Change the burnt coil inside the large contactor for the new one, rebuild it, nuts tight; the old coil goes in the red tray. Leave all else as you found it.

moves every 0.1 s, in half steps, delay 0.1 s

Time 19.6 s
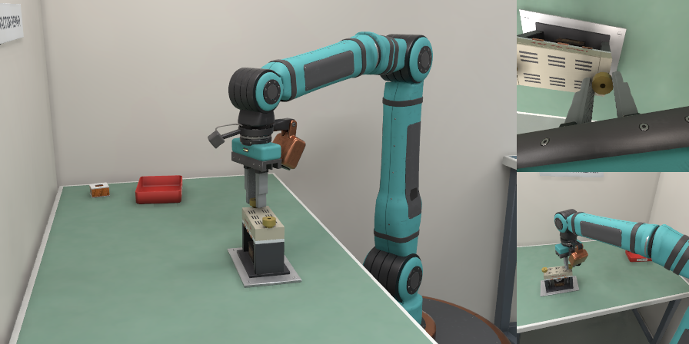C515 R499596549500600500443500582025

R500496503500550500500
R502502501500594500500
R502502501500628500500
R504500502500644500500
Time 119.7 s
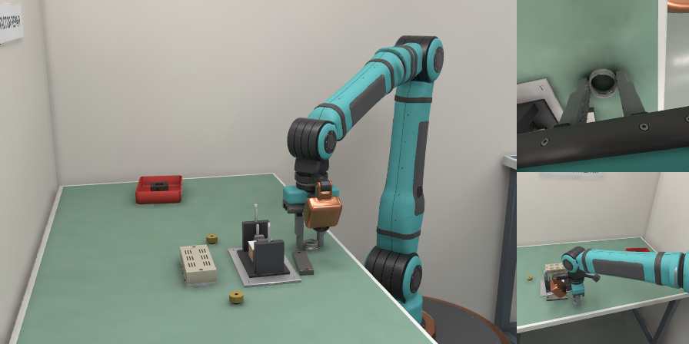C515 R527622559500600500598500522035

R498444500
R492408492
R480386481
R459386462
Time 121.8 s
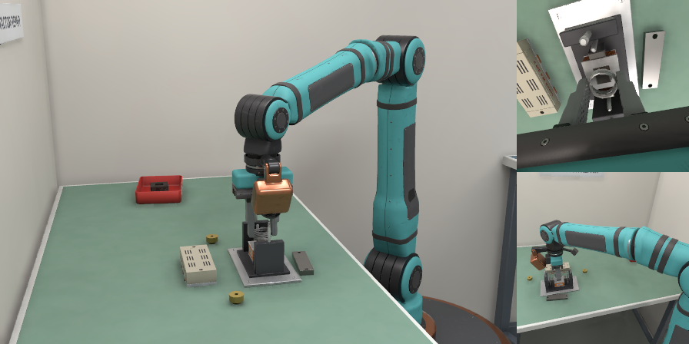C515 R502607535500600500598500522035

R502512502
R502512502
R502510502
R502512502
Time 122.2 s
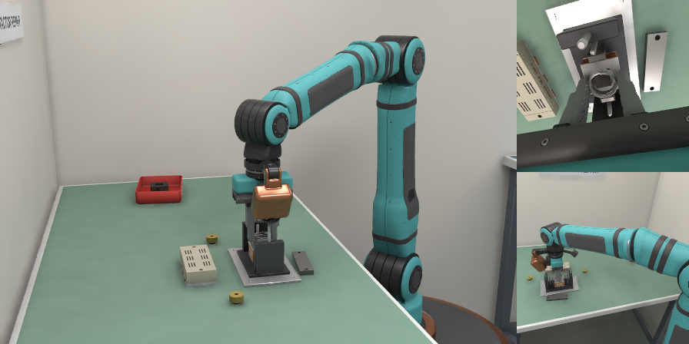C515 R502610535500600500598500522035

R502510502
hold
hold
hold
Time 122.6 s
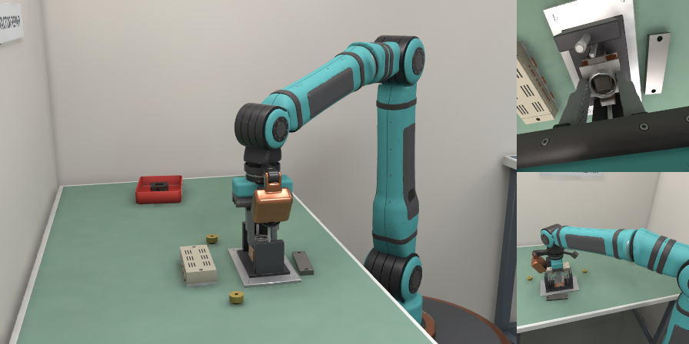C515 R502611535500600500598500522035

R502500500500500500516
hold
hold
hold
hold
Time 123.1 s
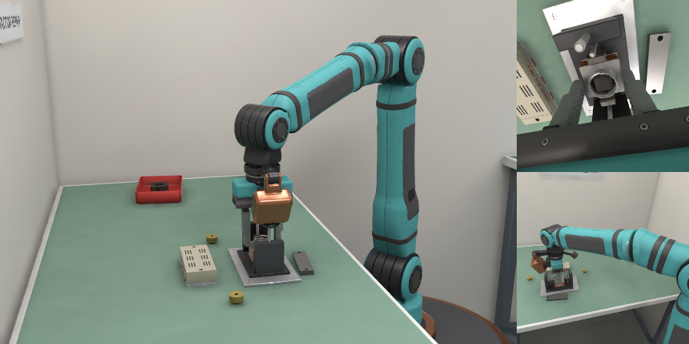C515 R502611535500600500598500522051

hold
R502476502
R507454504
R530434505498504502500
R556430504498508500500
R587452505500512500500
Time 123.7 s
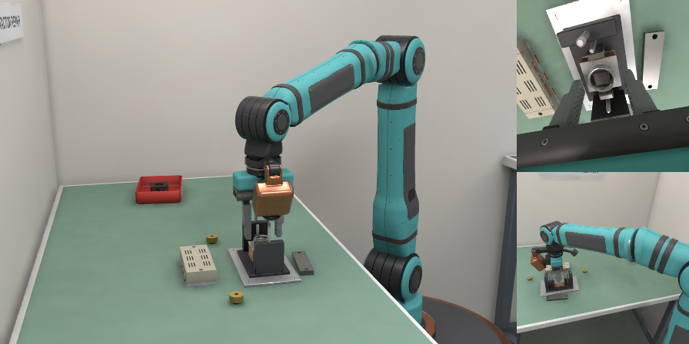C515 R504605535500600500598500521051

R603486505500512500492
R595534503500512500500
R571568502500512500500
R542582502500510500500
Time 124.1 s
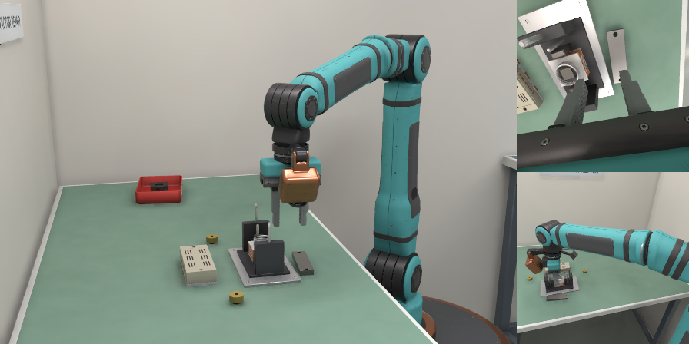C515 R518604535500600500599500514043

R520572503
R510546503
hold
hold
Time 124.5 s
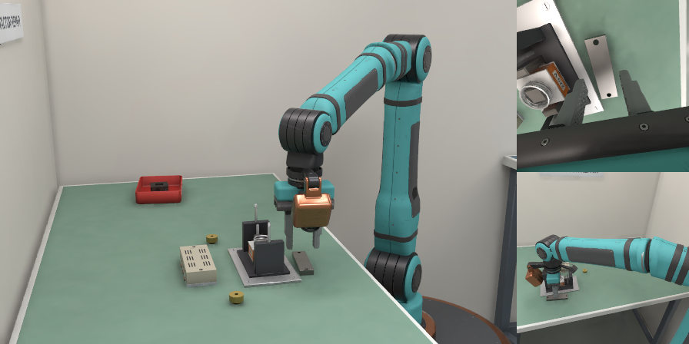C515 R522615535500600500599500511043

R502500502
hold
hold
R500512502
R500526502
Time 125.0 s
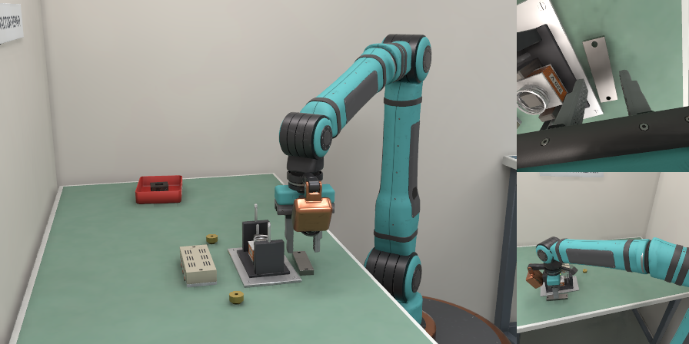C515 R522615535500600500599500511043

R500534502
R502532502
R502522502
hold
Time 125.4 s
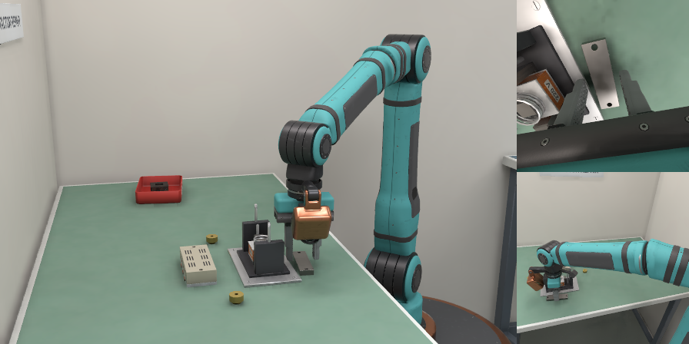C515 R522621535500600500599500511043

hold
hold
R502498502500500500460
R502498502500500500460
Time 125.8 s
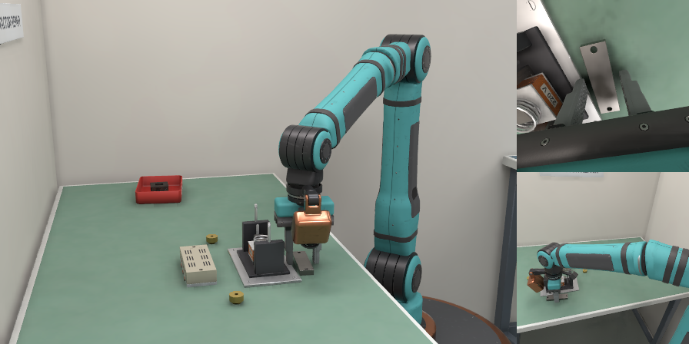C515 R522622535500600500599500511041

R502498502500500500460
hold
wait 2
R502474502
R502448502
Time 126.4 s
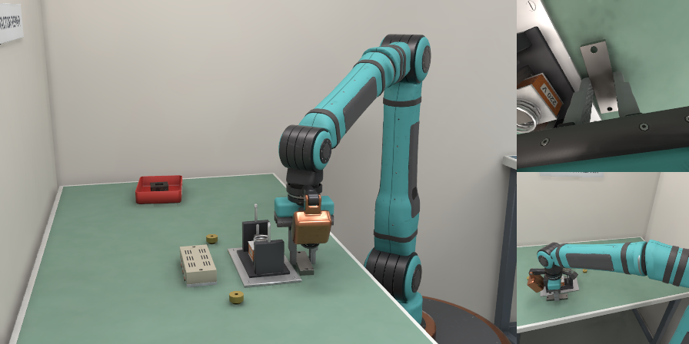C515 R522621536500600500599500511028

R502416502
R502396502
R498378502500498500500
R496366502500496500500
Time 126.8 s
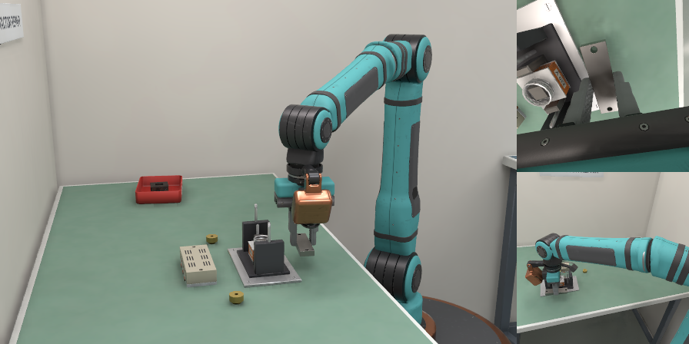C515 R522607535500600500599500511028

R488358503500492500500
R478360501500492500500
R453374502500492500500
R429402502500492500500
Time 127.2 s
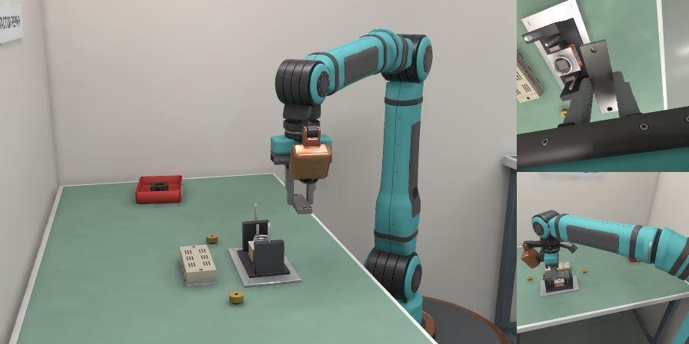C515 R518585535500600500599500515028

R413462501500492500500
R409522501500492500500
R429576500500492500500
R455604502500492500500
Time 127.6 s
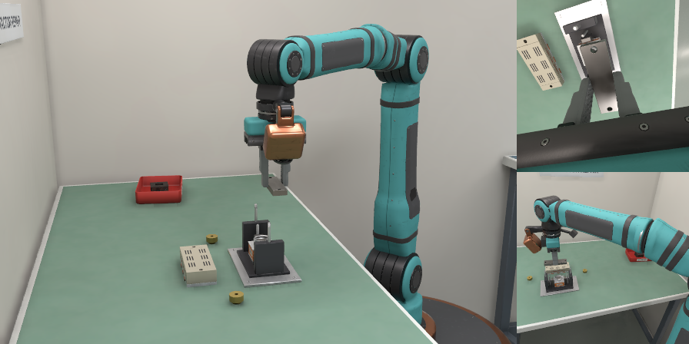C515 R503587535501600500598499520028

R479602502
R493586505
R499554504
hold
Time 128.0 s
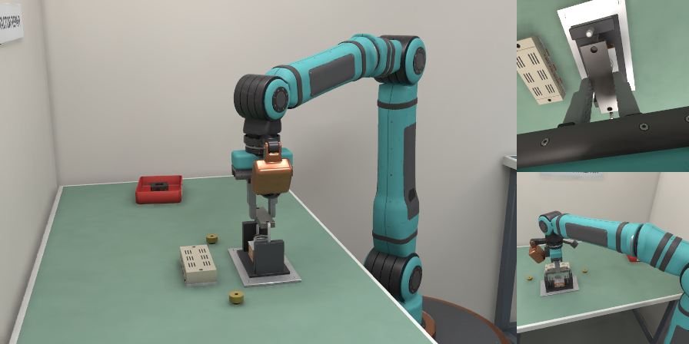C515 R502600535500600500598500522028

hold
hold
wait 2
R502500500
R502504500
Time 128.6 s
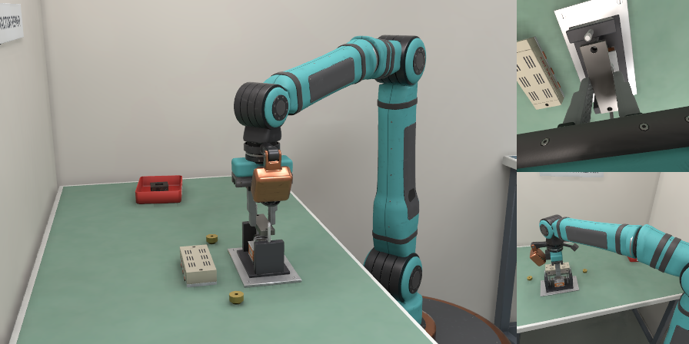C515 R502601535500600500598500522028

R502508500
R502510502
R502512502
R502512502
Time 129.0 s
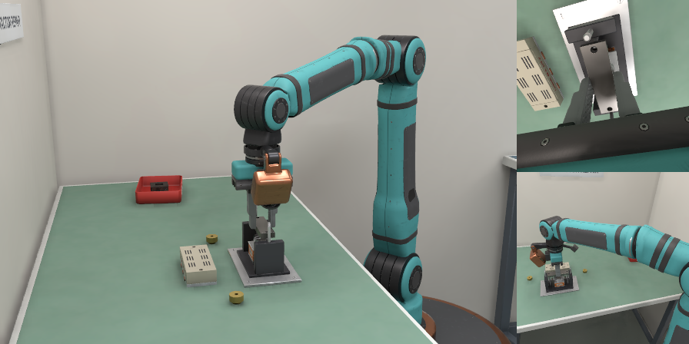C515 R502603535500600500598500522028

R502510502
R502510502
R502510502
R502510502
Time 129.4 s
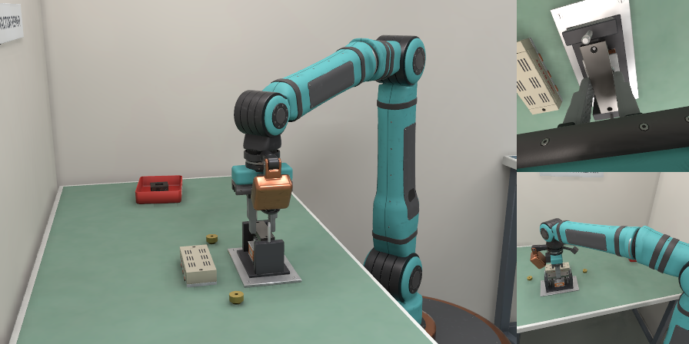C515 R502605535500600500598500522028

R502506500
hold
hold
R502500502500500500516
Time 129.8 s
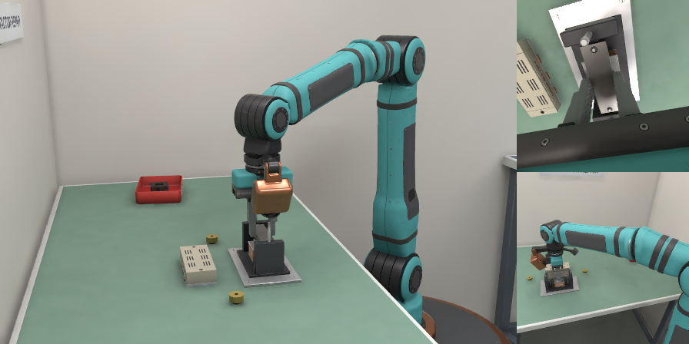C515 R502607535500600500598500522028

hold
R502500502
hold
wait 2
R498474502
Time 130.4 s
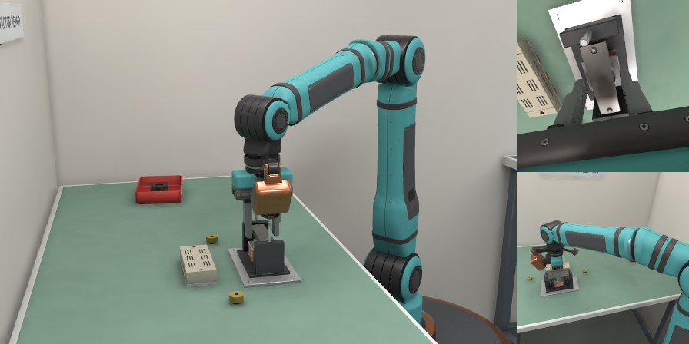C515 R502607535500600500598500522044

R488454499
R453446492
R414456483
R383476474
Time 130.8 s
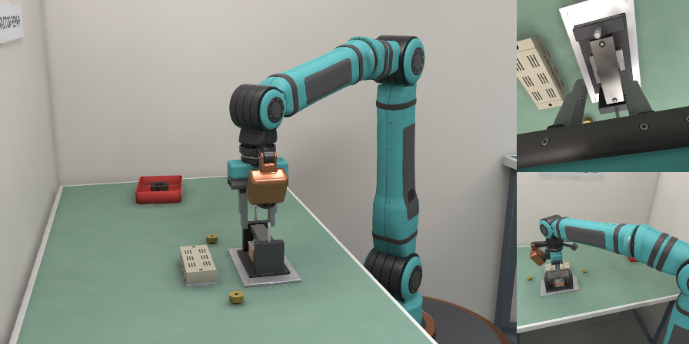C515 R493600533500600500598500522044

R371494473500500500533
R375518474
R388540477500500502500
R422556484
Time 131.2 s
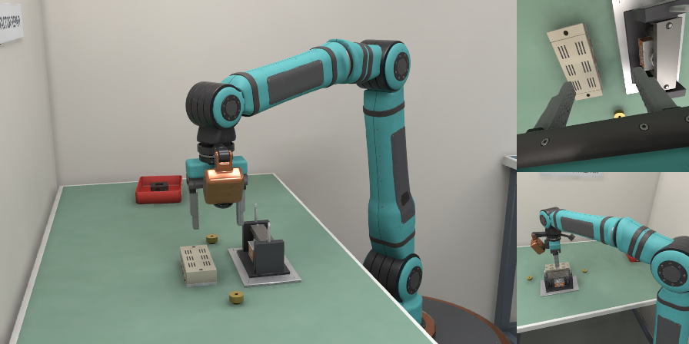C515 R476602529501600500598499522077

R457560492
R484544498
hold
hold
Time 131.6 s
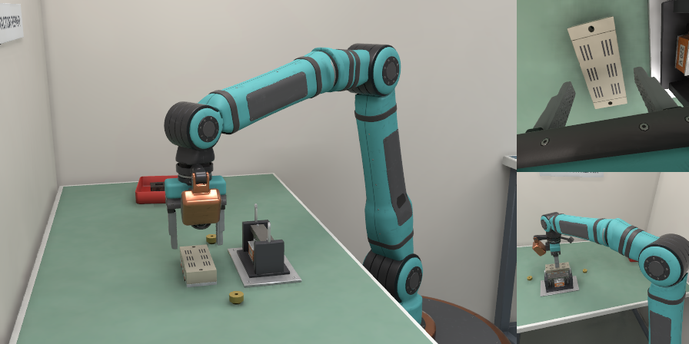C515 R470610528500600500598500522077

hold
R502498502
hold
R502506502
R502522502
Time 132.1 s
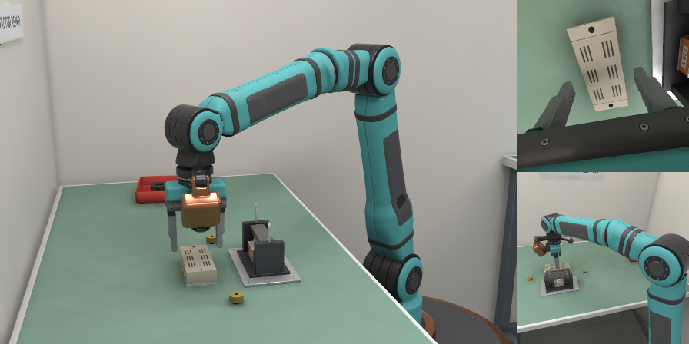C515 R470611528500600500598500522077

R502540502
R502552502
R502552502
R502546502
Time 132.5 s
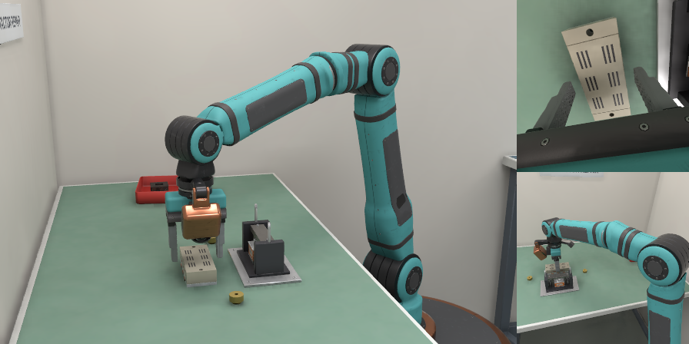C515 R470618528500600500598500522077

R502532502
hold
hold
hold
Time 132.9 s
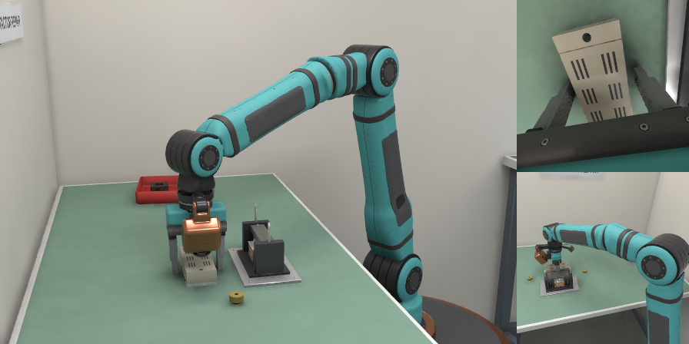C515 R470623528500600500598500522077

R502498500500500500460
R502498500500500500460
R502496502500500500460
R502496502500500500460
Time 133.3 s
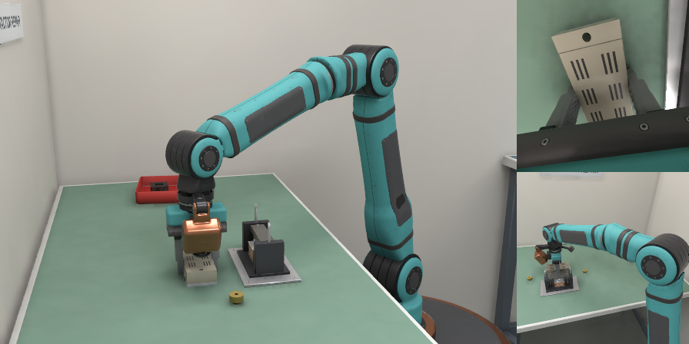C515 R470623528500600500598500522056

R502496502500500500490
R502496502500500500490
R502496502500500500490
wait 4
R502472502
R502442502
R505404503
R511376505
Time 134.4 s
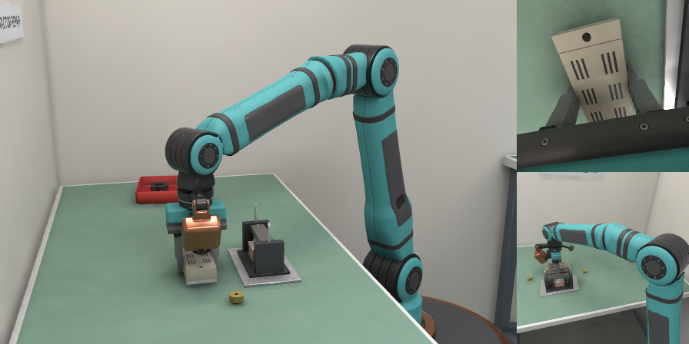C515 R470618528500600500598500522057

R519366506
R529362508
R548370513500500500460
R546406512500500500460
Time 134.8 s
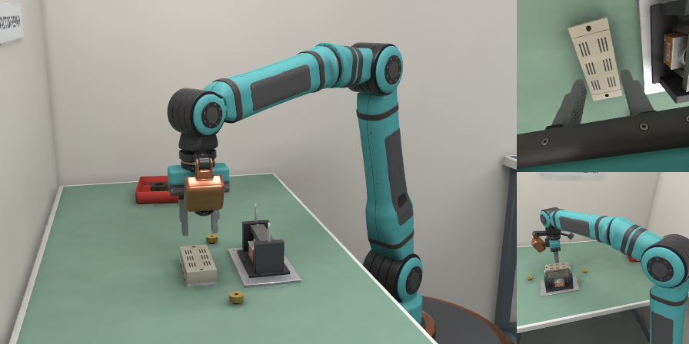C515 R473598529500600500598500522046

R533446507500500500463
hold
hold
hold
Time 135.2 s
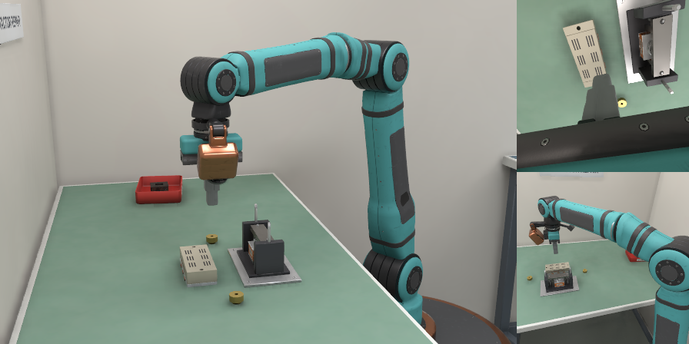C515 R478589529500600500598500522000

R484498498500500500540
R466504495500500500540
R459534493500500500540
R462566494500498500540
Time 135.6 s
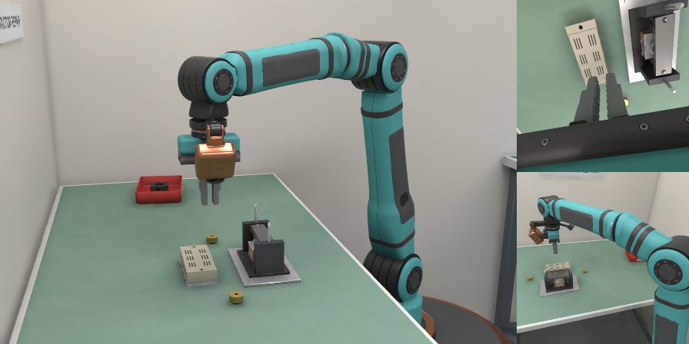C515 R475589529500600500598500522032

R476590497500498500536
R486598499
R494586501
R499568504
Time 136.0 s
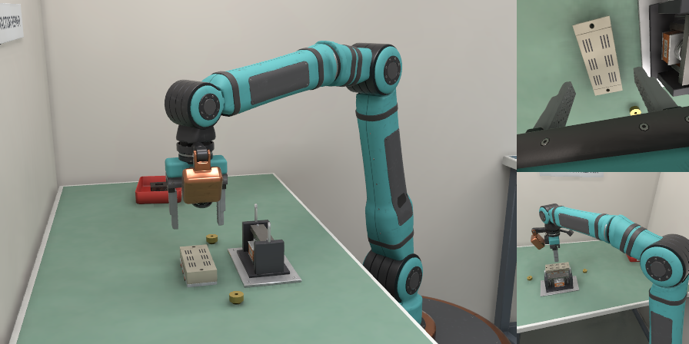C515 R470603528500600501597499523076

R501542504
R501520502
hold
hold
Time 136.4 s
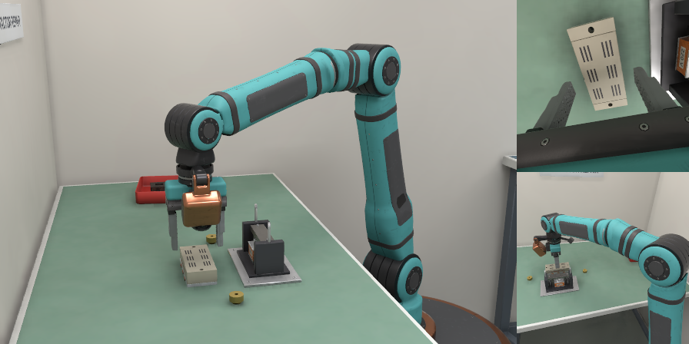C515 R470610528500600500597500523076

hold
R501514502
R501532502
R500548502
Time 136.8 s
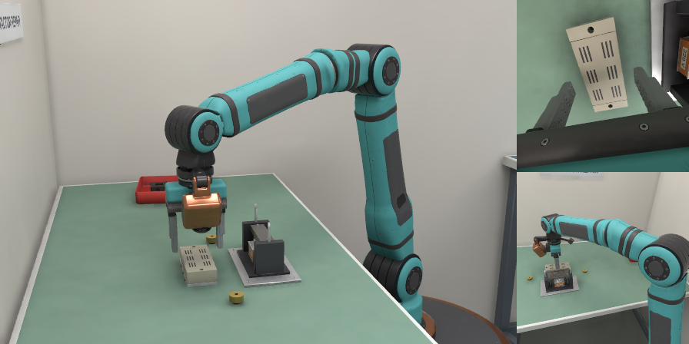C515 R470613528500600500597500523076

R500554502
R501548502
R501540502
R501524502
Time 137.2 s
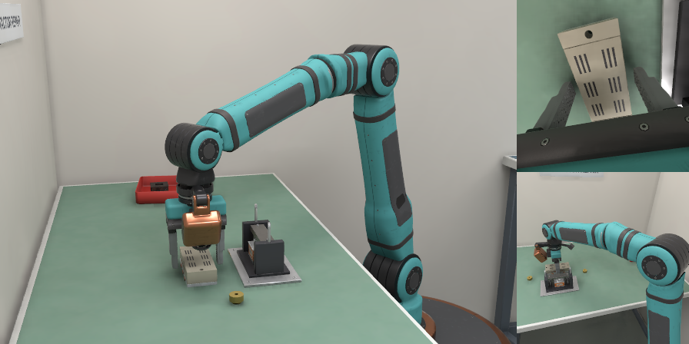C515 R470621528500600500597500523076

hold
hold
hold
R501496502498500501460
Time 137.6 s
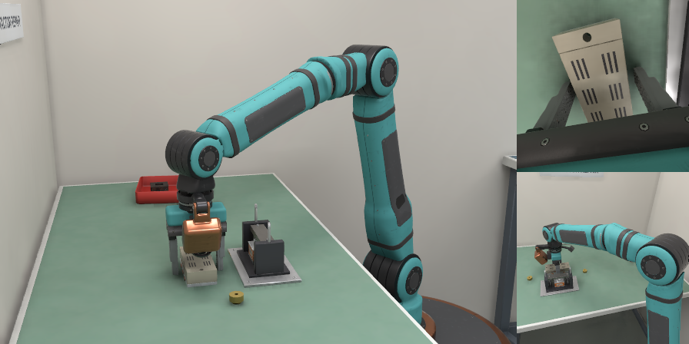C515 R470623528500600500597500523076

R501496502498500501460
R501496502500500500460
R502496500500500500490
R502496500500500500490
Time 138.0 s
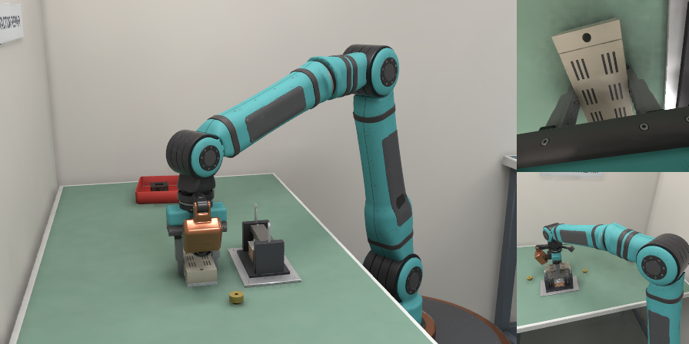C515 R470623528500600500597500523056

R501496502500500500490
R501496502
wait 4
R501472502
R503444503
R505404503
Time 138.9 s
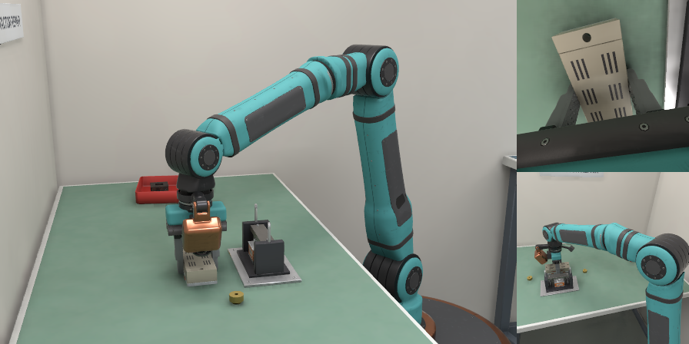C515 R470620528500600500597500523056

R511376505
R519362506
R531358509
R550366514500502500500
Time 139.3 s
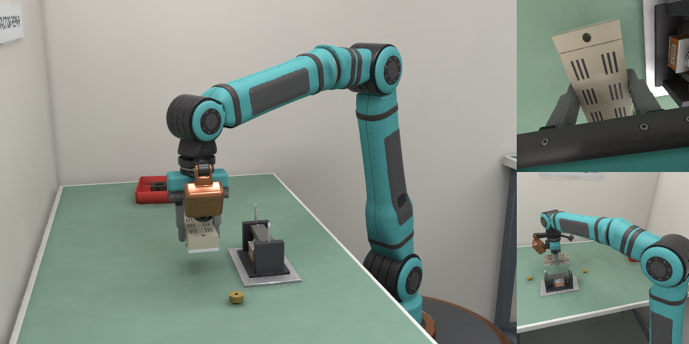C515 R472600528500600500597500523056

R570380516
R597412522
R617446528
R626484530
